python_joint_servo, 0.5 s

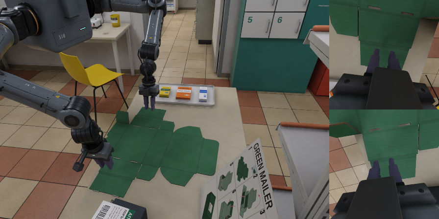R joints 83 57 -111 84 -57 11 17, 488 -366 65, -1 23 -97, 98 20 4, 24. L joints 88 19 -121 97 -48 -6 84, 448 47 56, 6 -17 -98, -99 -14 -3, 24. Torso joints 490. Base. Camera 963 -779 722, -38 72 -58, 90 44 -3
right.servo_j([1.450, 0.987, -1.943, 1.471, -0.988, 0.186, 0.296])
right.gripper.move(0.024)
left.servo_j([1.540, 0.330, -2.111, 1.694, -0.844, -0.109, 1.463])
left.gripper.move(0.024)
torso.move(0.490)
base.move(0.000, 0.000, 0.000)

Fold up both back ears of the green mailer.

right.servo_j([1.406, 0.565, -2.014, 0.905, -1.034, 0.256, 0.210])
left.servo_j([1.488, 0.060, -2.210, 1.077, -0.951, 0.216, 1.242])
